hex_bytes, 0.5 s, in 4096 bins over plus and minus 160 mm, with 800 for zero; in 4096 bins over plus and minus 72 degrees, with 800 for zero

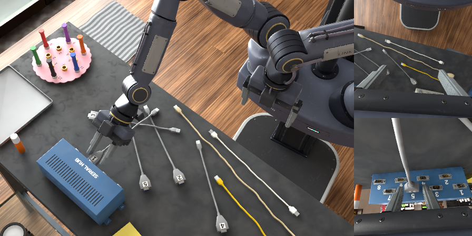R -204 1157 593, -50 64 -58, 76 0 -66, 41. L 238 934 607, 0 100 0, 85 0 -53, 110. Camera 2070, 2 85 53, 100 -2 0

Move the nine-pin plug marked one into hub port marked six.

8197FF81E7FB801801FE9800800800800800800000
